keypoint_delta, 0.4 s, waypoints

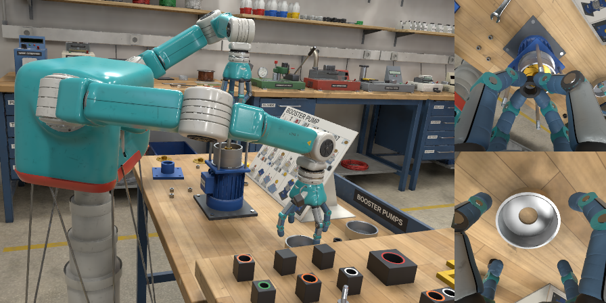R 213 433 888, 0 100 0, -34 0 94, 103, tips 0 -58 123, 58 0 123, 0 58 123, -58 0 123. L 37 194 1205, 0 100 0, 94 0 34, 15, tips 0 14 122, 14 0 122, 0 -14 122, -14 0 122. Base. Camera 498, 2 27 96, 100 -7 0

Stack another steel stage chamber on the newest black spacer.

R501504499499500503502500495t500500500i500500500m500500500r500500500 L488509441487501494514501504t500489494i482501489m500517490r517501491 B500500500
